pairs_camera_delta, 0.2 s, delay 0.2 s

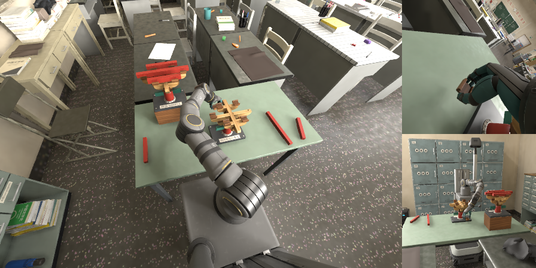R 89 -175 937, 0 54 84, 86 -43 28, 27, tips 15 20 104, 17 61 105, 3 60 106. Base. Head -15 57. Camera 764, 0 -55 -84

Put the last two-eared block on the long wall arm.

position x=+12 y=-16 z=-17 rotation rx=+0.0 ry=+0.9 rz=+1.3 grip=-14 thumb thumb_x=+0 thumb_y=+10 thumb_z=-2 index index_x=+0 index_y=-5 index_z=-1 middle middle_x=+1 middle_y=-5 middle_z=-1 | base forward=+0 left=+0 turn_left=+0.0
